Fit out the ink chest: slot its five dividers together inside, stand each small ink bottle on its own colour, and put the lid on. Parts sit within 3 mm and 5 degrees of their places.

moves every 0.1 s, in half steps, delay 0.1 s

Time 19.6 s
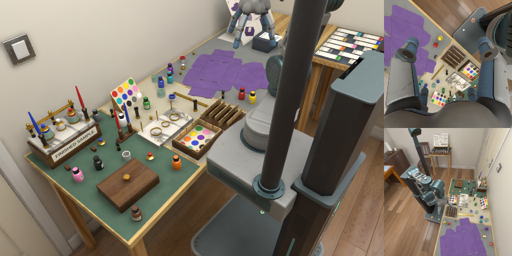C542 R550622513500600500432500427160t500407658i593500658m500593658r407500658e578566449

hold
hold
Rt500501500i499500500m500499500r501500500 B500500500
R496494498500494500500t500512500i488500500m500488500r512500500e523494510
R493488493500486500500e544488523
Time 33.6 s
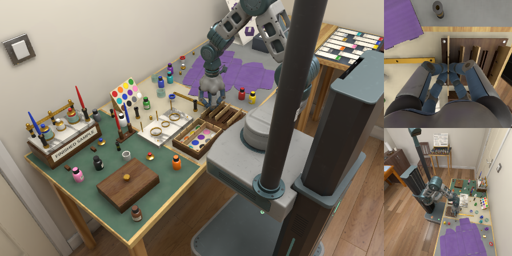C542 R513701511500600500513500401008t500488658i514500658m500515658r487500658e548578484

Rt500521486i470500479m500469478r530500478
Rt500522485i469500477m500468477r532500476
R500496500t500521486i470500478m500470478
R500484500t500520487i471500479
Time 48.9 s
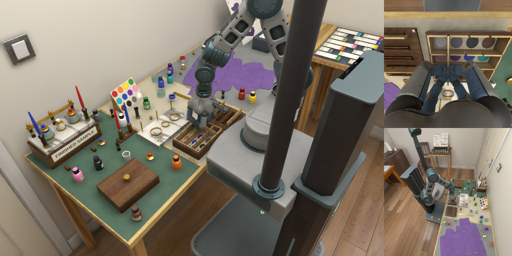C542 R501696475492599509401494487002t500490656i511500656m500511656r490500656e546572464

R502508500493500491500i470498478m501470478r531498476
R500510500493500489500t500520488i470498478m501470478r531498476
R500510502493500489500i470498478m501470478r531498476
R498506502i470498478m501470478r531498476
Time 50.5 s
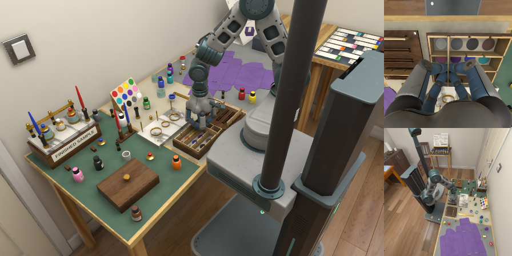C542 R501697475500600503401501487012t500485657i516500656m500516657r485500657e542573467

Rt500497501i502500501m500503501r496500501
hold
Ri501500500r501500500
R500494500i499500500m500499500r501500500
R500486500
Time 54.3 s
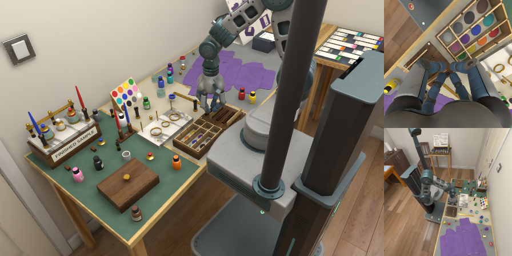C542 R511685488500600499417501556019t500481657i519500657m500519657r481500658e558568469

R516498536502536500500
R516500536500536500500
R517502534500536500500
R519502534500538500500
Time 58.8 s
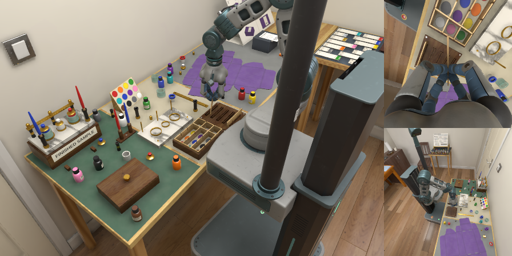C542 R513679496498600504439496579003t500489656i511500656m500511656r489500656e563567468

R476496463502462500500
R478496464502462500500
R476498463502462500500
R476498463502462500500
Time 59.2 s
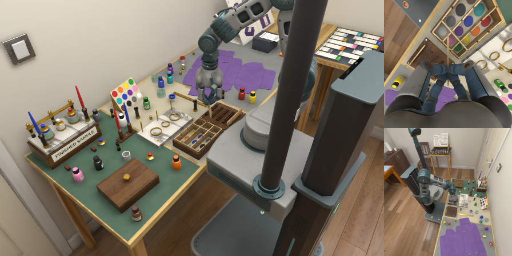C542 R508678488497600506420494559003t500489656i511500656m500511656r489500656e562567465

R478500464502464500500
R478502464502464500500
R476504463502462500500
R476504463502462500500
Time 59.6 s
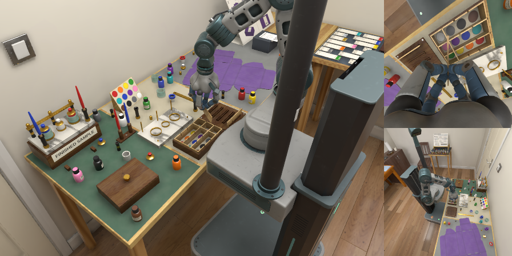C542 R503678480495600506406493535003t500489656i511500656m500511656r489500656e560566464

R478508464502464500500
R478512464502462502500
R477518466502462502500
R481526468502466500500
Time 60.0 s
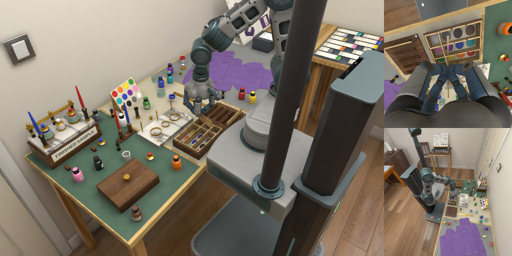C542 R498679472493600507401492507003t500489656i511500656m500511656r489500656e556566464

R486534476502476500500
R491536485500486500500
R495528493e481512494
R498518498e490510495
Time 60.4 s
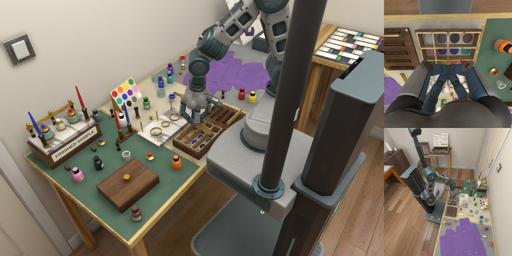C542 R495686467492599507401493488003t500489656i511500656m500511656r489500656e549568464

R502508500
R500504502
hold
hold
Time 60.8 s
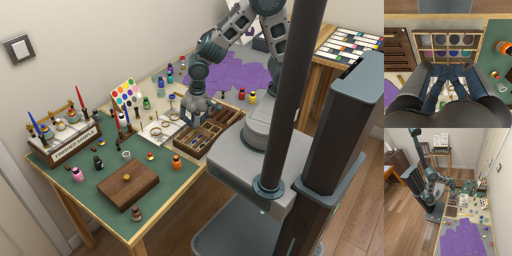C542 R494689467492599506401493488003t500489656i511500656m500511656r489500656e547569463

R500500500
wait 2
R500500500506502501500
R502500500508502503500
R502502500
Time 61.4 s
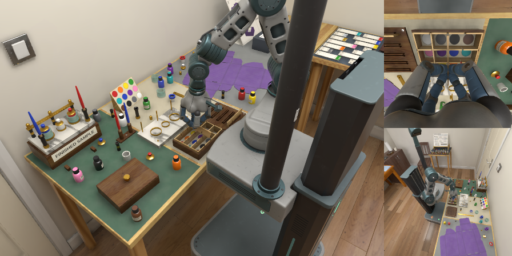C542 R494689467491599508401492488003t500489656i511500656m500511656r489500656e547569463

R502506500502500500500
R500512500t500518489i469500477
R500516500
R500516500
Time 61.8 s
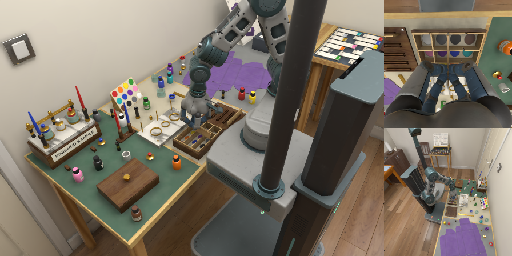C542 R495690467491599510401492488003t500489656i511500656m500511656r489500656e546570462

R500516500
R500516500
R500516500
R502512500
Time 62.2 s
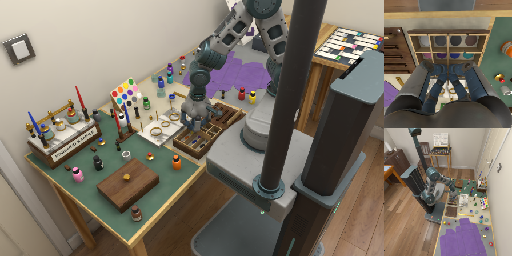C542 R495694467491599510401492488003t500489656i511500656m500511656r489500656e543571462

R502508498
R504506498500500498500
R504506498498500496500
R502506498495500493500
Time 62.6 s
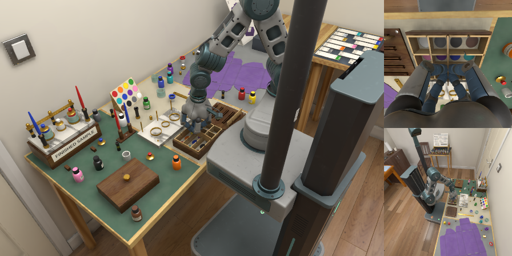C542 R495695467491599510401492488003t500489656i511500656m500511656r489500656e542572462

R500506500493500491500
R498508502493500491500
R496508504493500491500
R498506504
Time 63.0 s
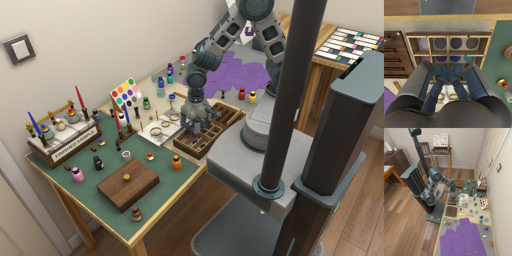C542 R495697467497600506401497489003t500489656i511500656m500511656r489500656e539573463

R498504502
hold
hold
R500502500t500514492i476500483m500476484r524500484
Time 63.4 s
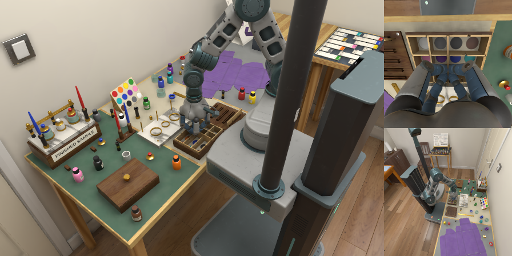C542 R495698467499600504401499489003t500489656i511500656m500511656r489500656e537574464

R502502498t500505497i491500495m500492495r509500495
R502500498t500499500i501500500m500501500r499500500
Rt500497500i503500500m500503500r497500500
Rt500496500i504500500m500504500r496500500
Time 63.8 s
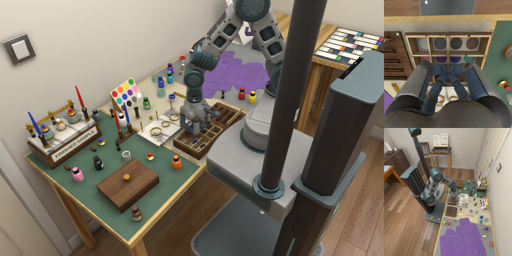C542 R495698467499600504401499489006t500488656i512500656m500513656r488500657e537574464

hold
hold
Rr498500500
R500498500t500499500i501500500m500501500r498500500
R500492500t500498501i502500501m500502501
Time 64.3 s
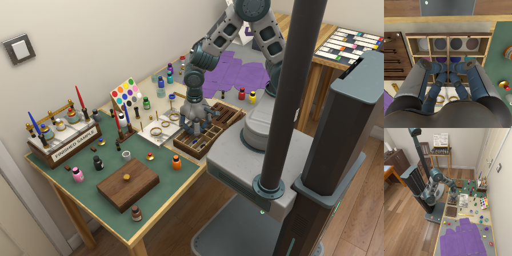C542 R495698467499600504401499489013t500484656i516500657m500516656r484500657e537574464

R500486500t500498501r498500501
R500480500t500498501i502500501
R500478498
R503484488498500500500r499500500
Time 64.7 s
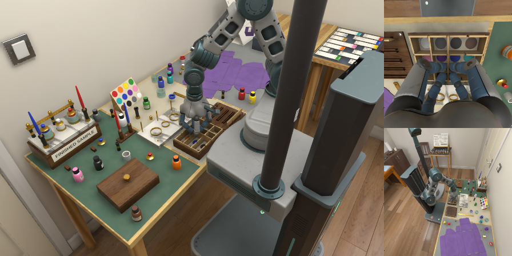C542 R495695467499600504401499489017t500482657i518500657m500518657r482500657e539572464

R506492477494500497500m500501500
R509500475
R506504479496498500500
R503508486
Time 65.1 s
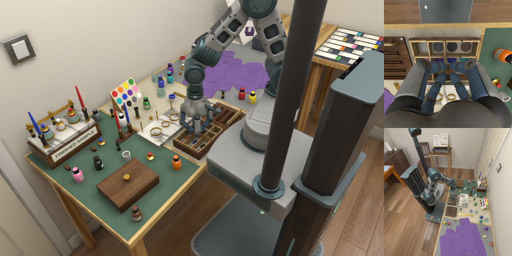C542 R496693463500600502401500489018t500481657i518500658m500519657r481500657e541571464

R500512496
R500514500
R500516502
R500514500
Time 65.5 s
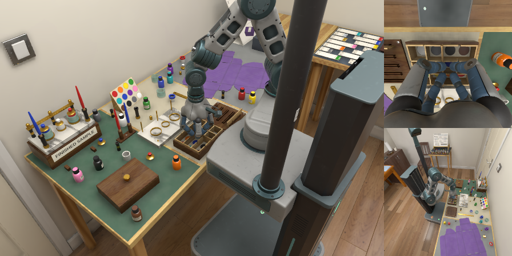C542 R497695461500600501401500488018t500482657i518500658m500519657r481500657e540572463

R500512500
R500508500
R502508502
hold
